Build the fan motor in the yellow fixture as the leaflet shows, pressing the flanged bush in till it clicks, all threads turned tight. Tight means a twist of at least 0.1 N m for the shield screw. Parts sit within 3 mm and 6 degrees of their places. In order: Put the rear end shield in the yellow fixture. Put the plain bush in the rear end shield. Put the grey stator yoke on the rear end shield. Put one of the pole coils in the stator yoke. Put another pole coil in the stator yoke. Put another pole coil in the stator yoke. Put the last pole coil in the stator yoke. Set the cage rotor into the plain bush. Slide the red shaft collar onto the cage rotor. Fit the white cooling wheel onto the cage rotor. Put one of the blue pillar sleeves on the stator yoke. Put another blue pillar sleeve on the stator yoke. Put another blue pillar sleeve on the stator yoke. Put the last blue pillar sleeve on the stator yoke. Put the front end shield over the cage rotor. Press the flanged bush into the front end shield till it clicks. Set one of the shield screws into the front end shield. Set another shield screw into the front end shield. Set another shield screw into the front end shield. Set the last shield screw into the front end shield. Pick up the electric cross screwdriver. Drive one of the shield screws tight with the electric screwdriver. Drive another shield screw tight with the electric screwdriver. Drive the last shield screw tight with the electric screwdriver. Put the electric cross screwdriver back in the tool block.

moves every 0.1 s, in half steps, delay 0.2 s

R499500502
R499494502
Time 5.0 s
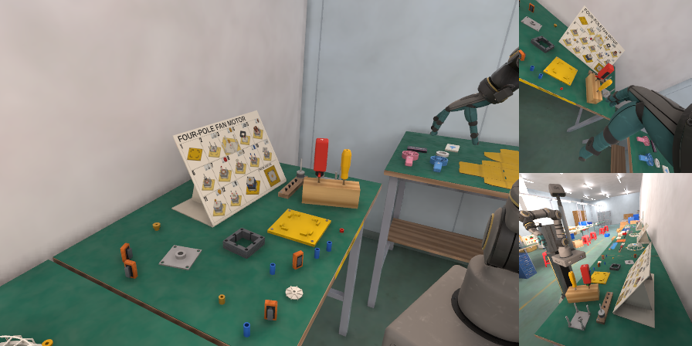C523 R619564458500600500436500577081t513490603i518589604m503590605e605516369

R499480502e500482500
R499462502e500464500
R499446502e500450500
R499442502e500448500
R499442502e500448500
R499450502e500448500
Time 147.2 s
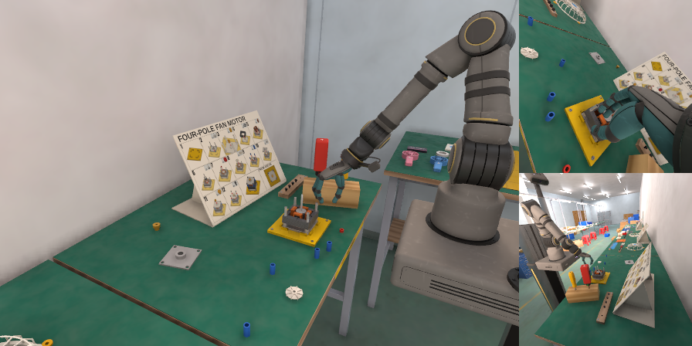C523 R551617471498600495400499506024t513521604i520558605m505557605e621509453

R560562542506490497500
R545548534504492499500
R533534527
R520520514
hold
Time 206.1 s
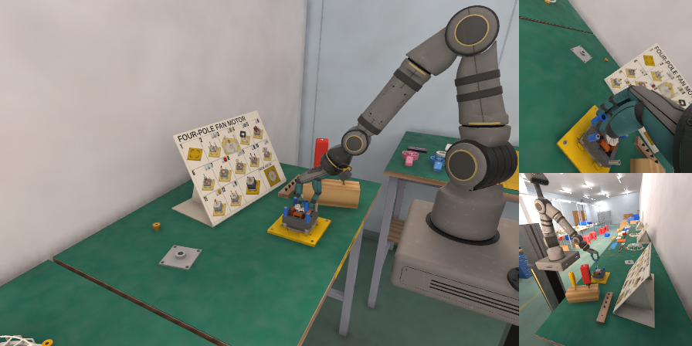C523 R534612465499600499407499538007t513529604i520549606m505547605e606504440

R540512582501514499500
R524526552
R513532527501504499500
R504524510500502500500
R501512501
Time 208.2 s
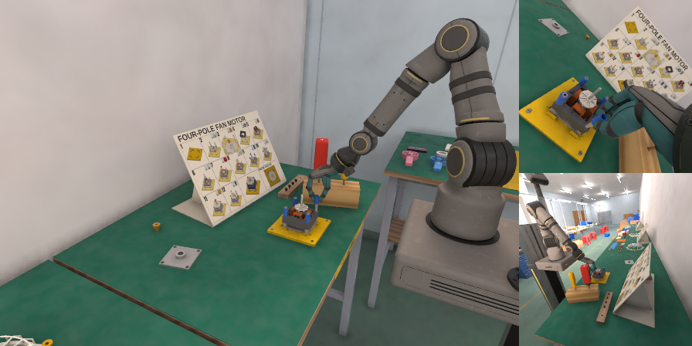C523 R543621483496600496412499548007t513529604i520549606m505547605e610511456

hold
hold
hold
R499508501
R500516500
R500522500
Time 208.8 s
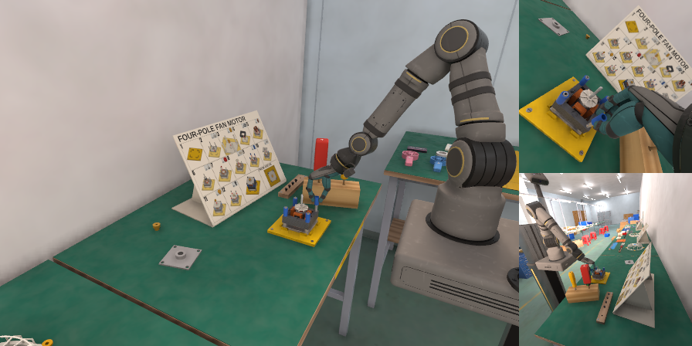C523 R543622483496600496412499548007t513529604i520549606m505547605e609511456

R501524501
R499522501
R500518500
hold
Rt501503499m500499500
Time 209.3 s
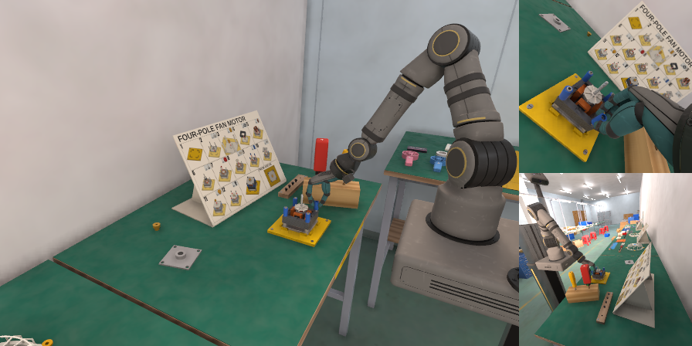C523 R543626483496600496412499548007t513529604i520549606m505547605e607513459

Rt500501500i500499500
Rt500499500i500501500m500501500
Rt500499500i500502500
Rt500498500i500502500m500502500
R499500501t500498500i500503500m500503500
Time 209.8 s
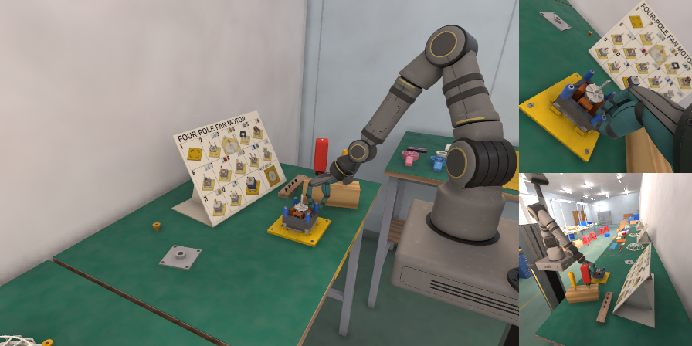C523 R543627483496600496412499548009t513527604i520550606m505548605e607514460

Rt500495500i500506500m500508500
Rt500496500
hold
hold
hold
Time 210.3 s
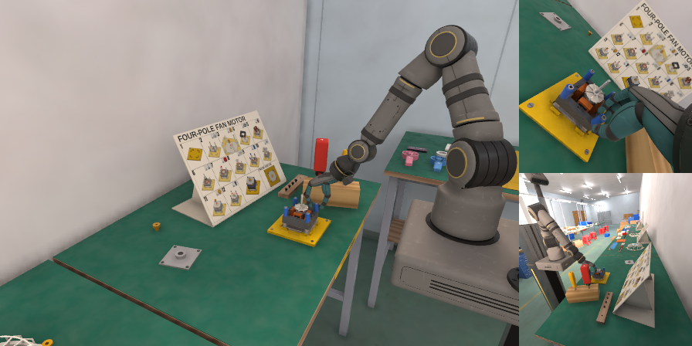C523 R543627483496600496412499548021t512523604i520556606m505556605e606514460

hold
R500484500t500498500i500502499m500502500
R500466500t500492500i500507499m500508500
R500442500t500490500i500509500m500509500
R500430500
R500428503
R500434503
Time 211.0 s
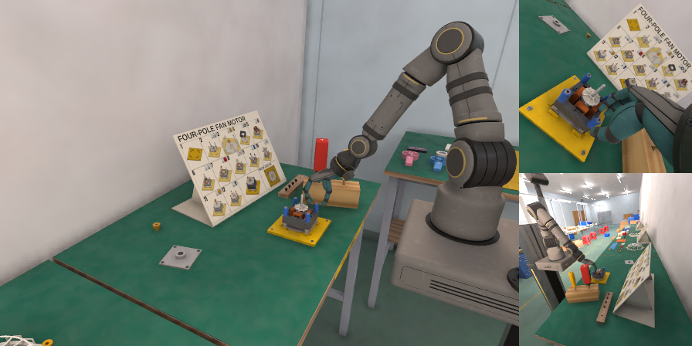C523 R543620483496600496412499548036t512515604i520564605m505564605e611510454

R500448503m500501500
R500460500
R500476500
hold
hold
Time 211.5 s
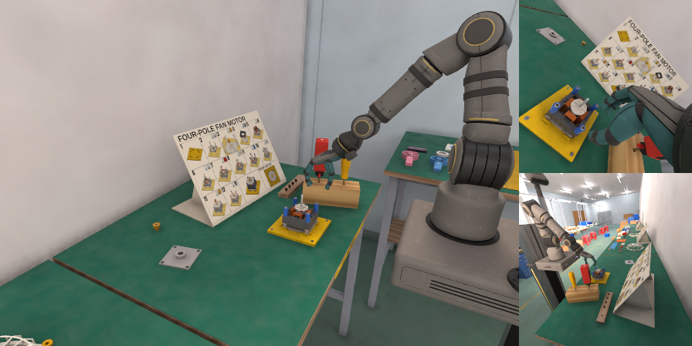C523 R543608483496600496412499548041t512512604i520566605m506566605e618507448

hold
hold
hold
B503502500
B513507500
B527515499
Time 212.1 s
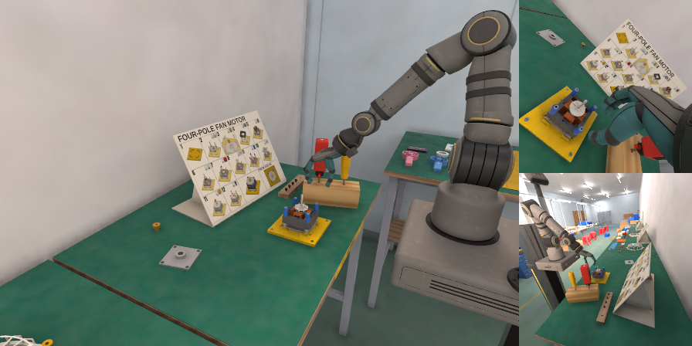C523 R543607483496600496412498548041t512512604i520566605m506566605e618507448

B539522499
B547526499
B551528499
B549528499
B543525499
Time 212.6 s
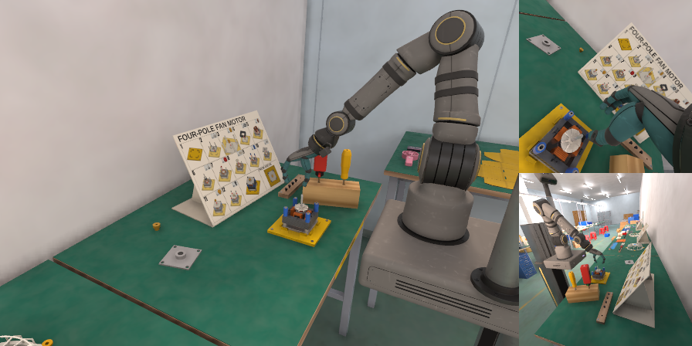C523 R520607483496600496412499548041t512512604i520566605m506566605e596507448

B533518499
B520511500
hold
hold
hold
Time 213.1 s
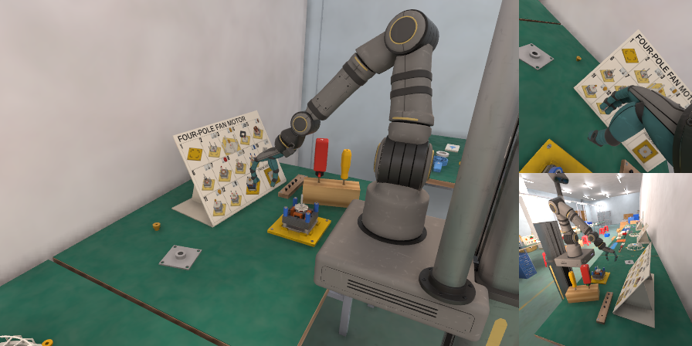C523 R503608483496600496412499548041t512512604i520566605m506566605e579507448

hold
hold
R482504490500496500500
R462508476500490500500
R433514457501480499500
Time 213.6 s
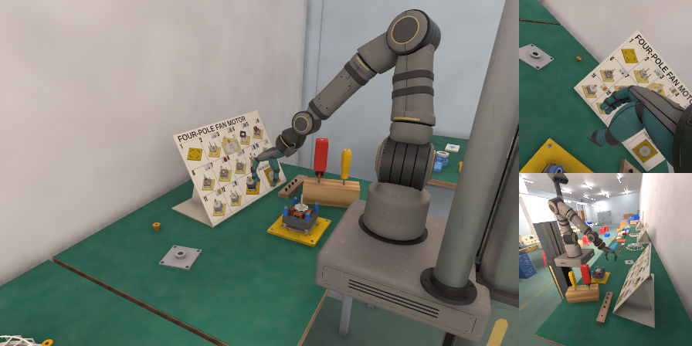C523 R503607483496600496412499548041t512512604i520566605m506566605e579507448

R415520444501472499500
R399522435501464499500
R395524430501458499500
R393524429504456499500
R395524431504454499500
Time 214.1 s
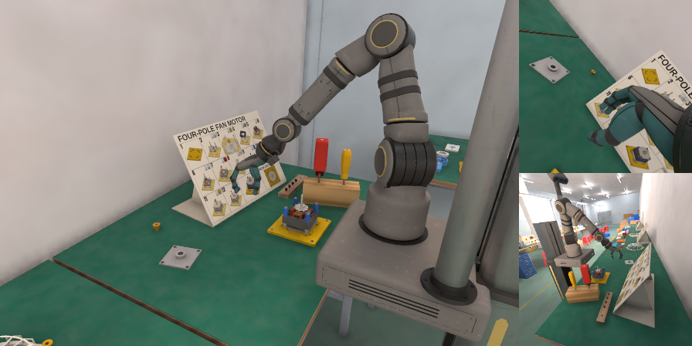C523 R485612471498600496404499528041t512512604i520566605m506566605e565510453

R395524431503454500500
R396524432503454500500
R396530432503456500500
R400538433504458501500
R416550443501464501500
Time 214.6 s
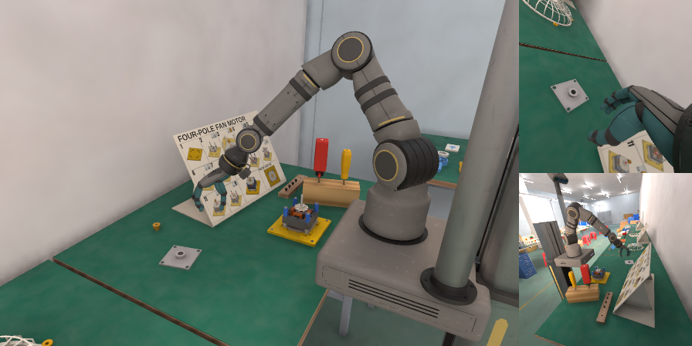C523 R462617456501600498400500494041t512512604i520566605m506566605e548521460

R436558457501472501500
R460556475501480501500
R481548487501486501500
R493530496
hold
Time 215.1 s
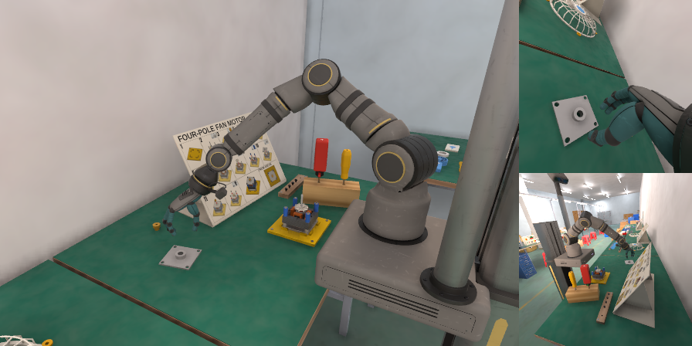C523 R449629448501600500404501473041t512512604i520566605m506566605e535535463

hold
hold
R497510489499500501500
R495524476
R494540469
R494548472
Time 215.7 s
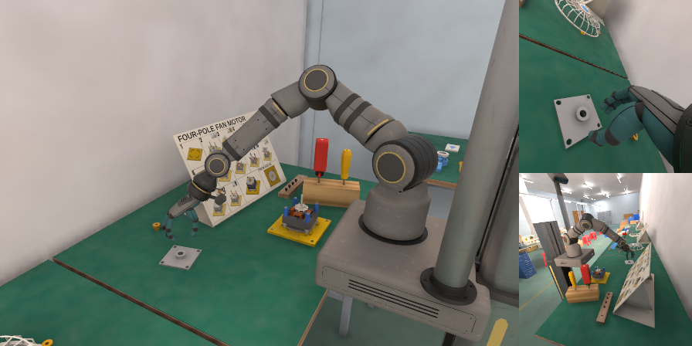C523 R448632446500600500404500472041t512512604i520566605m506566605e534537463

R496546482
R498538490
R499522499
R501510501
hold
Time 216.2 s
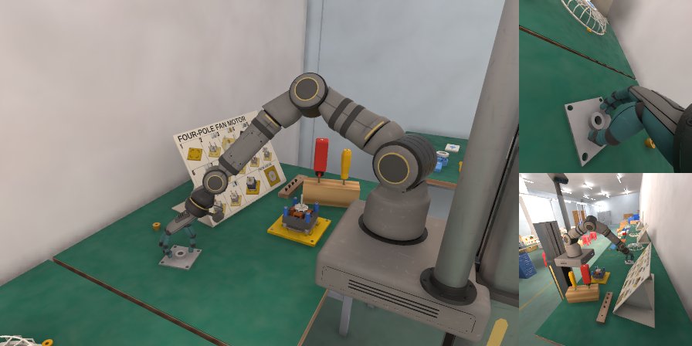C523 R447641442500600500404500472041t512512604i520566605m506566605e529541460

hold
Rt500503500i500497500m500497500
Rt500509500i500491500m500492500
Rt500502500i500499500m500499500
Rt501506499i500497499m500498499
R501504501t501511498i499495499m500496499
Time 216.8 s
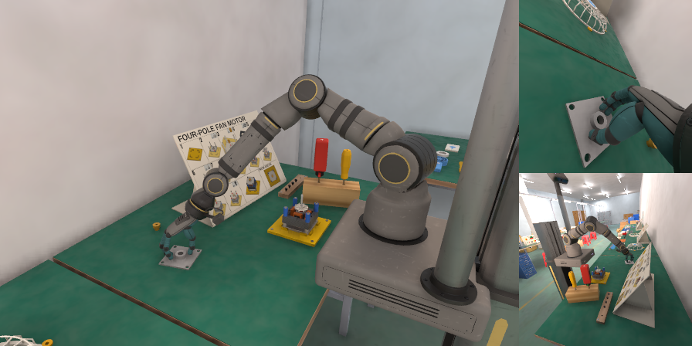C523 R447641442500600500404500472033t512516604i520561606m505561605e529541460

Rt501512498i499494499
hold
Rt500508499i500496500m500497500
Ri500496500
Rt501508498i500495499m500497499
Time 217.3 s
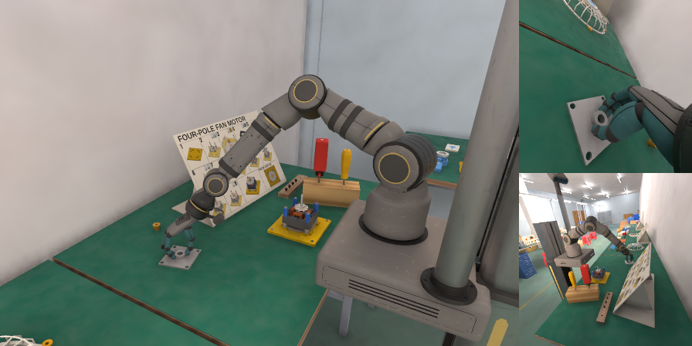C523 R447641442500600500404500472022t513523604i520557605m506557604e529542460

Rt501509498i500495499m500497499
Rm500497499
R501500501
R503482503
R509462506
R531440517499504501500t500507498
R560432528500506500500t500505499m500498500
R587434540500508500500t500506499m500497500
R602442547500508500500t501508498i499495499
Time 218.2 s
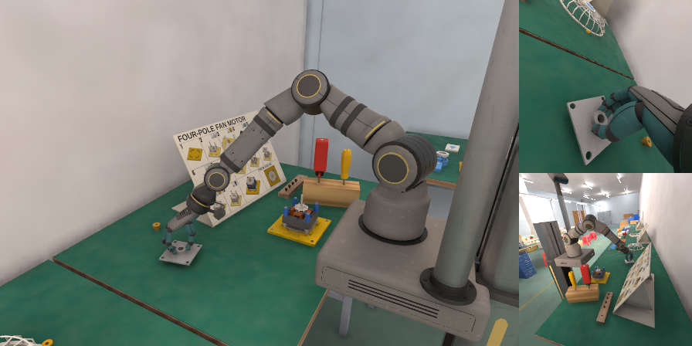C523 R450635443499600499404499473022t513523604i520557605m506557604e534534462

R611450552500508500500t501509498m499496499
R614454552500510500500
R617456552499510499500t501510498i499494499m500495498
R617458552499510499500
R615458554499510499500
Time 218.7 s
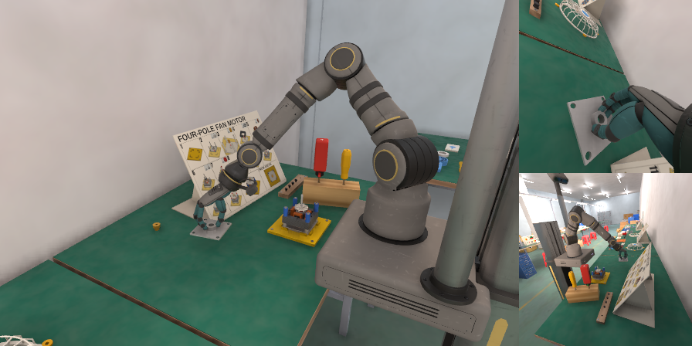C523 R472623453499600500402499479021t513523604i520557605m505557605e557521465

R615458554500512500500
R615458554500512500500
R615458554499510499500
R615458554499510499500
R615458554499510499500
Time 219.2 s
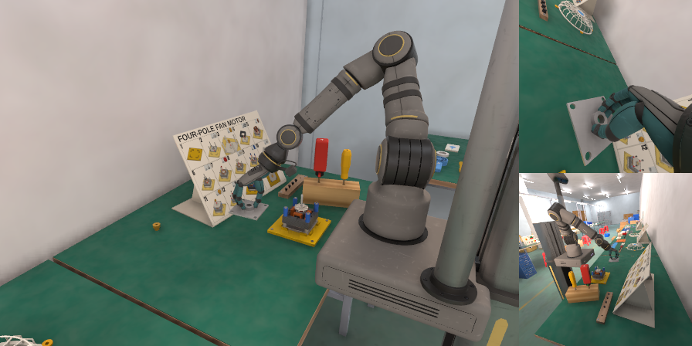C523 R497614465498600500401498488021t513523604i520556605m506557605e587518464

R614462552501510499500
R609468551501508499500e620540443
R597484547500506500500e597542449
R581498540499506499500e572540461
R553516526e538526481
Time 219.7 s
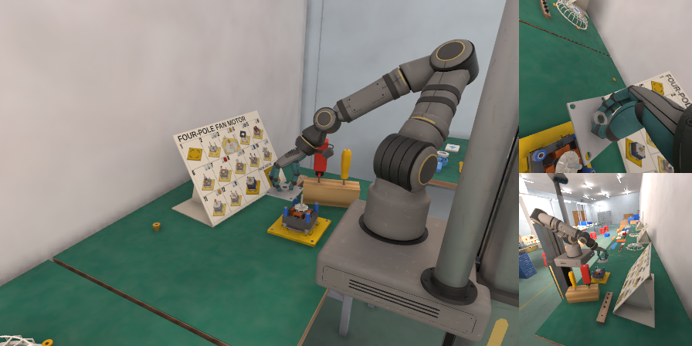C523 R522606475499600500400499495021t513523604i520556605m506557605e615525453

R526526514e513514498
R507524504e499504507
hold
R499502501
hold
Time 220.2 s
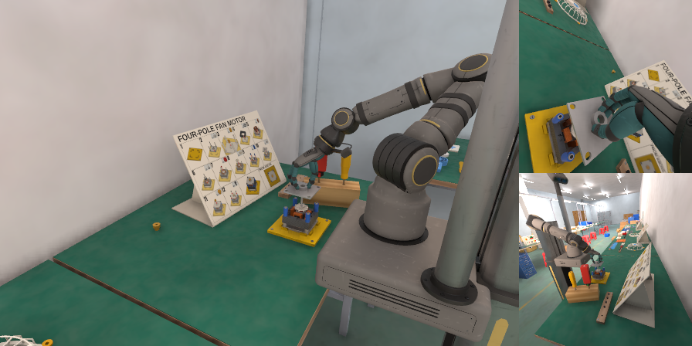C523 R531610480499600500400499497021t513523604i520556605m506557605e620528451

hold
hold
hold
R497500500
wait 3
R499506501497498500500
R499514501494496500500
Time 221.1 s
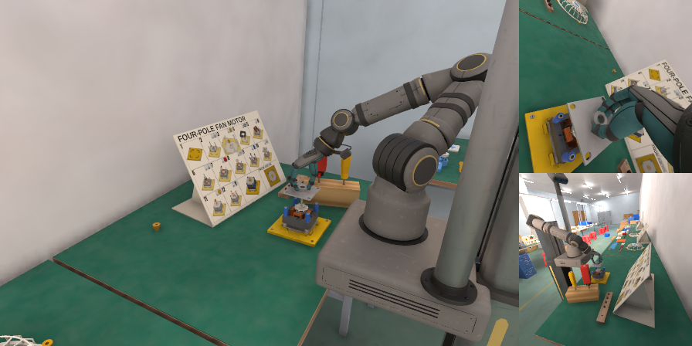C523 R531610480499600500400499497021t513523604i520556605m506557605e619528451

R499526501
R499534501
R499540501
R499540501
R497528500
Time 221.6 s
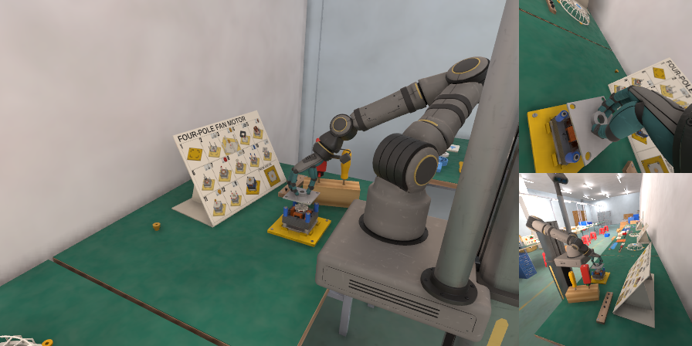C523 R531615480499600497400499495021t513523604i520556605m506557605e619531456

Rt502510498m500496499
hold
R500500500
hold
hold
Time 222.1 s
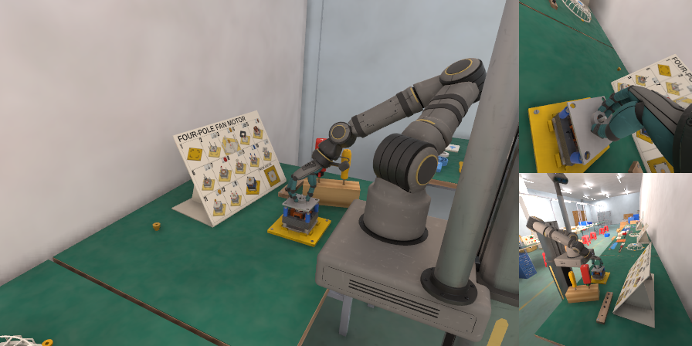C523 R531619480499600497400499495021t514523605i520557605m506557605e617531458

R500504500501498499500
R501510501
R500512503
R499510501500498500500
R499508501
R499506501
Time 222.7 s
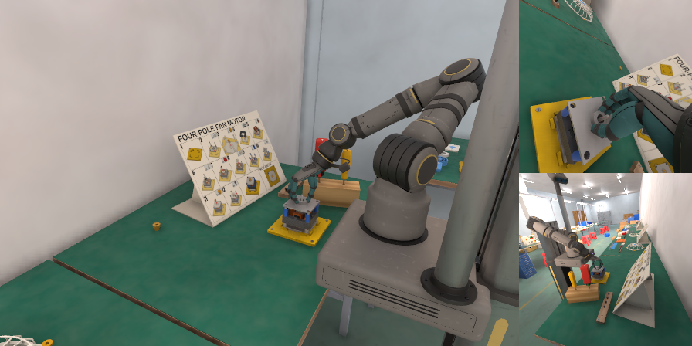C523 R531621480500600498400500494021t514523605i520557605m506557605e617532459

R499506501
hold
hold
R500504500503500500500
R499502499507500501500
R500500497509500503500
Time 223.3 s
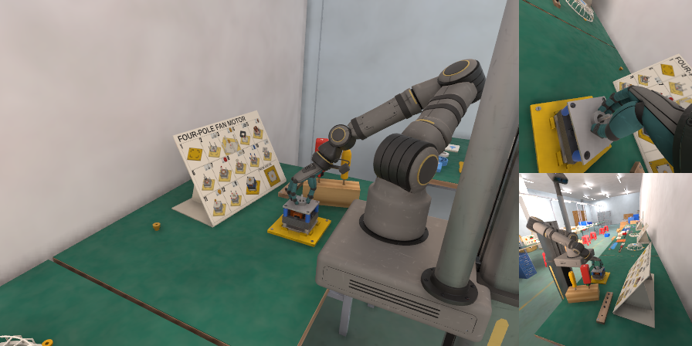C523 R531621480500600498400500493021t514523605i520557605m506556605e617532459

R500498497509500503500
R499498499t500510497
R497498500
hold
R499500499
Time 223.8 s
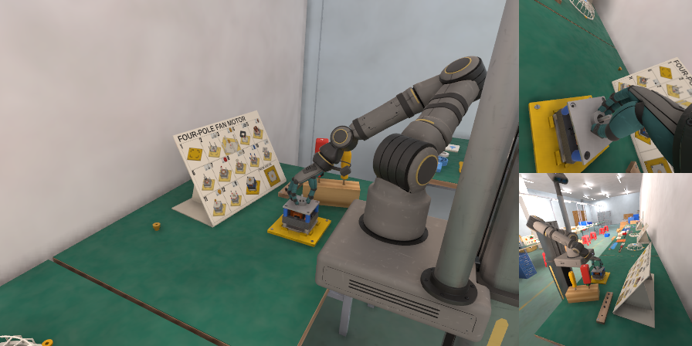C523 R531621479498600503400499493021t514523604i520557605m506557605e617530457

R501500499
hold
R501500501
R500500503
hold
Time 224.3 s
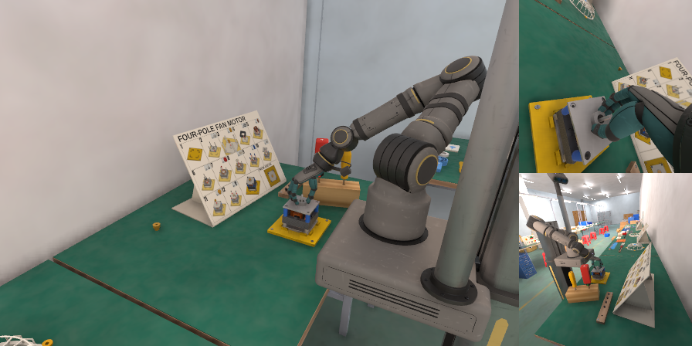C523 R531621479498600503400498493021t514523604i520557605m506557605e617530457

R499500504
R497500503
R496500501
hold
R496500499497500500500
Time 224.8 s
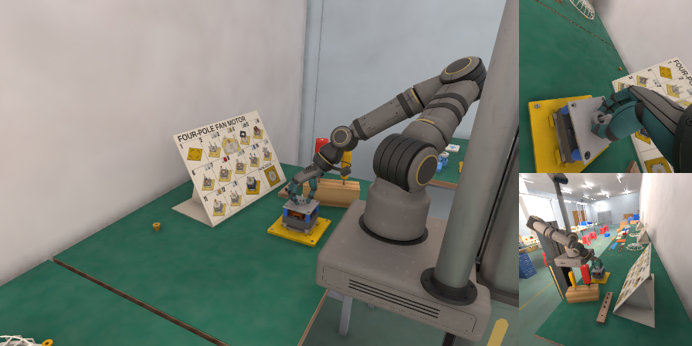C523 R531621480498600503400498493021t514523604i520557605m506557605e617530457

hold
R499502499496500499500
R501502499
R503502500
R501500501499500499500
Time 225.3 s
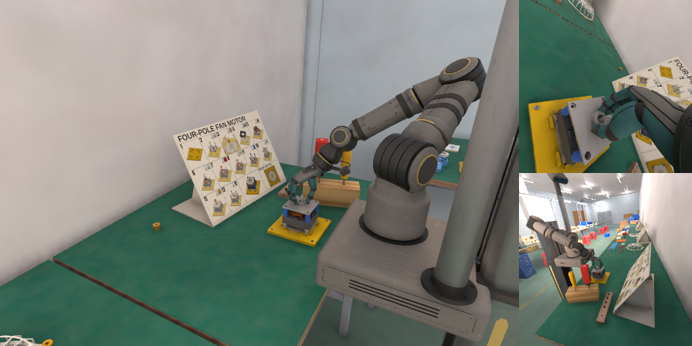C523 R531621479499600501400499493021t513523604i520556605m506557605e617531458

R501500504496500499500
R500502506
R499502504
R497502503499500499500
R494500503499500499500
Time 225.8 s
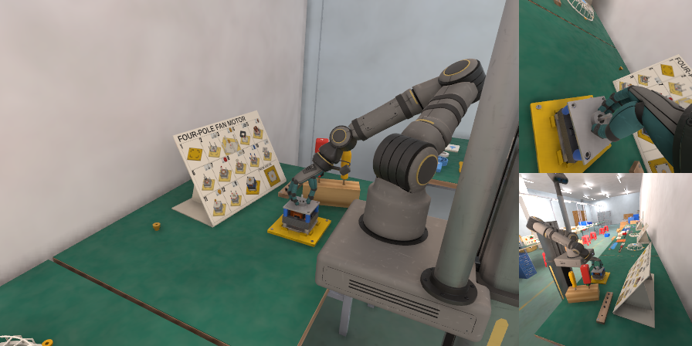C523 R531622480499600499400499493021t514523604i520557605m506557605e617532459

R496502501
R497502500
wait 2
Rt500505499i499497499m500498499
Rt501500500i500500501m500499500
R500502500t500499500i500501500m500501500
Rt500498500i500502500m500502500
Rt500498500i500503500m500503500
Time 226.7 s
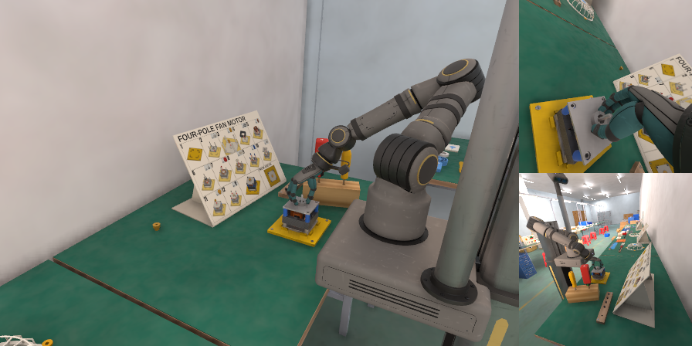C523 R531622480500600499400500493024t513522604i520557605m506558605e617532459

Rt500497500i500503500m500503500
Rt500493500i500507500m500505500
Rt499492500i500507500
Rt499492500i500507500m500504500
Rt499494500
Rm499502501
hold
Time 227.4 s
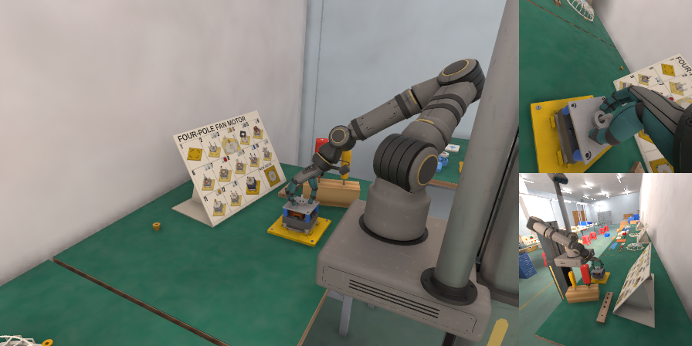C523 R531622480500600499400500493039t513513604i520565605m506564605e617532459

Rt500502500
Rt501507500i500497500m500498500
Rt501512499i500494499m500496499
Rt501512499m500495499
R499490501i500495499
R497468500t499494501i500502501m500503501
R489444500499502501500i500502501m500503501
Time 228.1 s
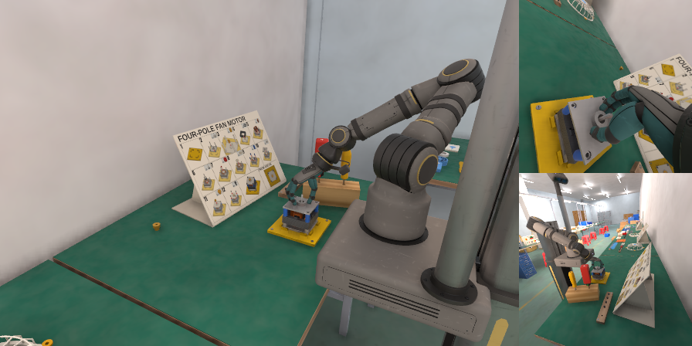C523 R531622480500600499400500493026t513522604i520561604m505560604e617532459

R472428500500504500500t499492501
R441436501499508499500t500497500
R407460501499510499500t501500500
R378486501500514500500t500501500
R366504500500518500500
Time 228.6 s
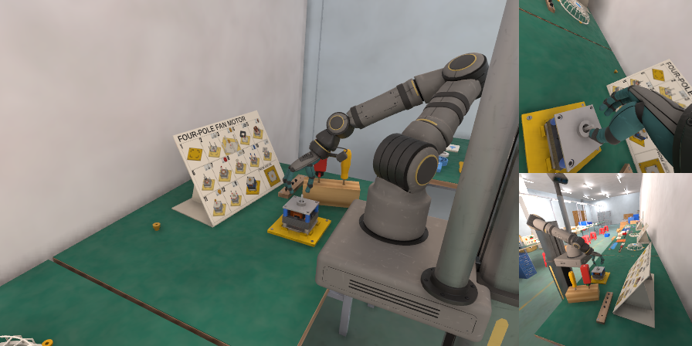C523 R525610480500600499400500497035t513515605i520563605m505562605e612525457

R364512499501520501500
R364516499501522501500
R364518499501522501500
R363516500501522501500
R363516500501524501500
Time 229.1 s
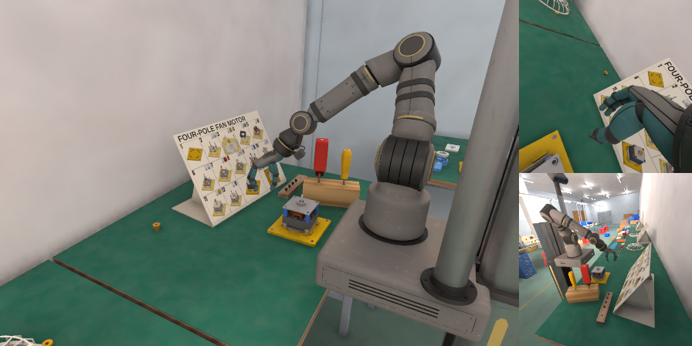C523 R497611480501600498401501510034t513516605i520563605m505562605e579517464

R364514502501524501500
R364514502504524501500
R366516500504524501500
R366518500503522500500
R367520502503522500500
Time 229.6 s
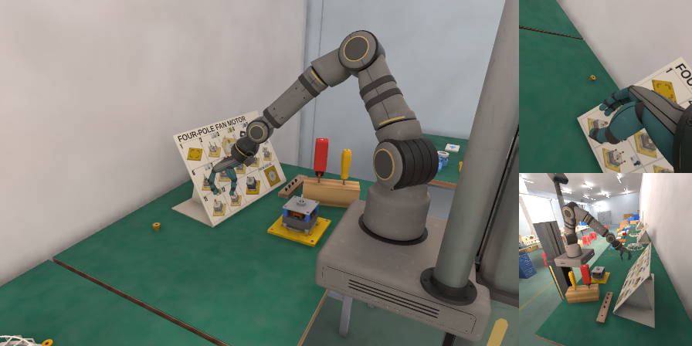C523 R467615480500600498404501527034t513516605i520563605m505562605e548519458

R369524503503520500500
R373530501503520500500
R385540500503518500500
R404548501503514500500
R431552502503510500500
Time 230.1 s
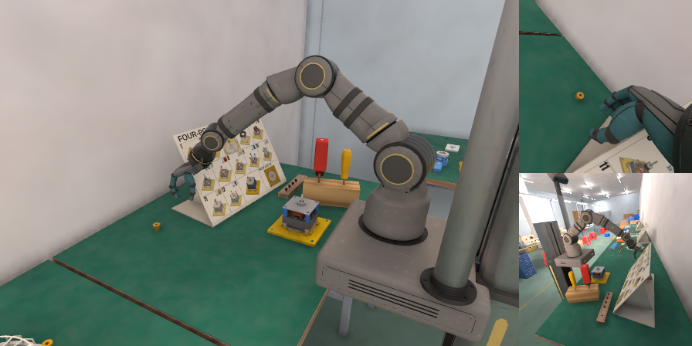C523 R438620480501600498409501542034t513516605i520563605m505562605e526535450

R459550502501508501500
R480540503
R494524503
hold
hold
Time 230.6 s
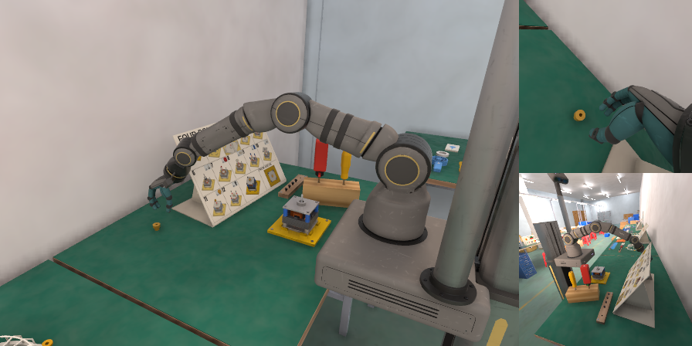C523 R426629479500600498412501548034t513516605i520563605m505562605e518549448

hold
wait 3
R503498503
hold
hold
hold
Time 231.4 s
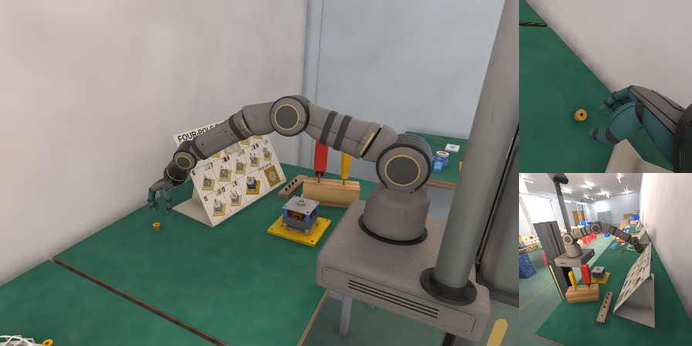C523 R426630480500600499412501548034t513516605i520563605m505562605e518549448

R491510492503500500500
R483524483
R477540475
R480548478
R487548487
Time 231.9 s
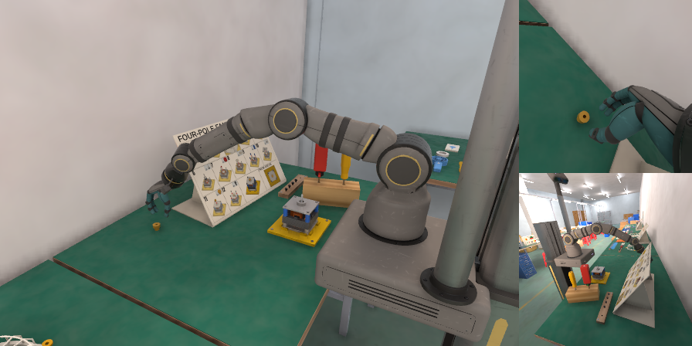C523 R424633477500600500412500548034t513516605i520563605m505562605e516553446

R494540494
R500524500
hold
hold
hold
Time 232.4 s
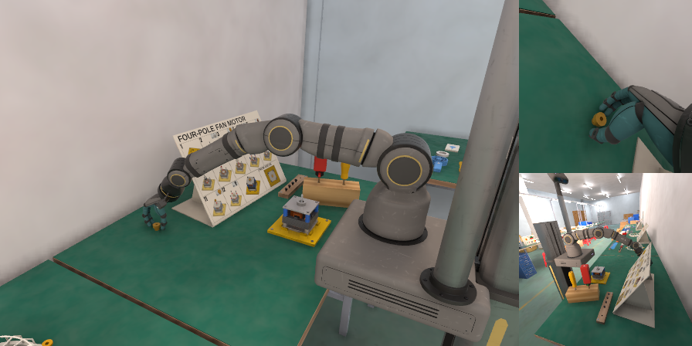C523 R422641476500600500412500548034t513516605i520563605m505562605e514560445

Rt500503500i500497500m500497500
Rt500505500i500495500m500495500
Rt500505500i500495500
Rt500505500i500495500m500495500
Rt500505500i500495500m500495500
Rt500505500i500495500
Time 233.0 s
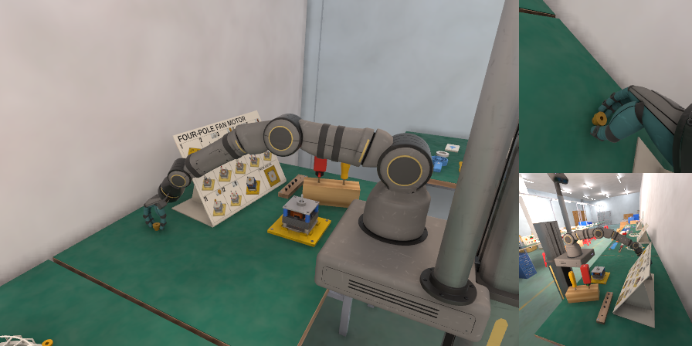C523 R422641476500600500412500548024t513521605i520557605m505557605e514560445

Rt500504499i500498499m500499499
Rt501507498i499497499m500497499
Rt501508498i499497499
R499500501i499495499
Rm500497499
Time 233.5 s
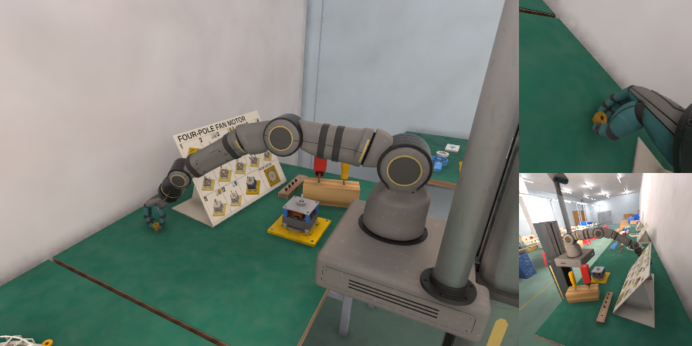C523 R422641476500600500412500548015t513526604i520555605m505553605e514560445

R500502500t500503499i500496499m500498499
hold
Rt500504499m500499500
R501500501
hold
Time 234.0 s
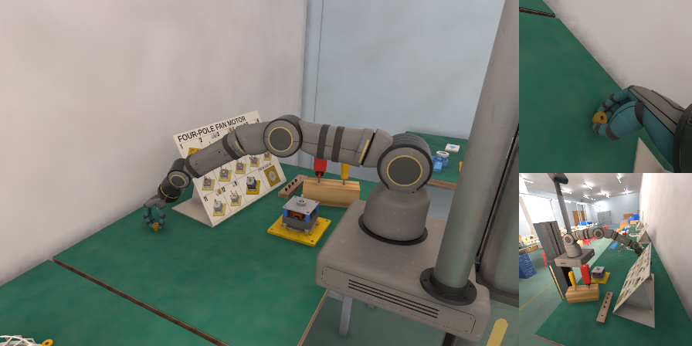C523 R422641476500600500412500548015t513525604i520554605m505552605e514561445

R501496501
R507480501
R516460501500498500500
R542442502501494501500
R574436505500490500500
R603438506500488500500
